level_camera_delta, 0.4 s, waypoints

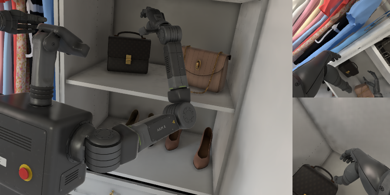R -1 83 1150, -35 41 84, -18 -91 37, 60, tips 15 9 124, 21 84 125, 4 85 125, -12 85 122, -27 87 110. L -363 88 911, 87 3 50, 50 -9 -86, 96, tips 15 12 123, 21 -106 124, 4 -106 125, -13 -107 122, -28 -104 102. Camera 754, 4 35 94, 99 -10 0

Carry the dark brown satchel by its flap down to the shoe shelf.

R460516589445504512499t500500500i500500500m500500500r500500500 L499500501
